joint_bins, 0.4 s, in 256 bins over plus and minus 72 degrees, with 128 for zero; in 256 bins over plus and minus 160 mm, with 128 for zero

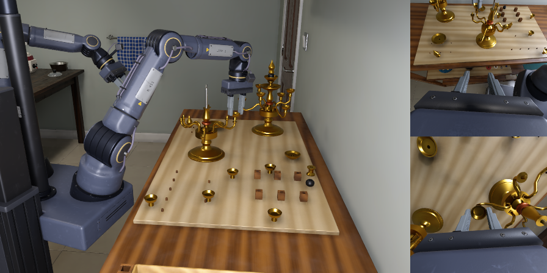R joints 4 31 -34 60 0 85 97, 493 -469 167, -3 3 -100, -77 63 4, 36. L joints -3 22 33 98 7 47 124, 418 -67 229, 7 -68 -73, -99 -10 0, 42. Torso joints 503. Base. Camera -794 -830 581, 87 33 -36, 35 -94 0

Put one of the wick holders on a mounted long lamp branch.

128 128 128 130 128 126 128 61 128 128 128 128 128 128 128 98 128 128 128 128
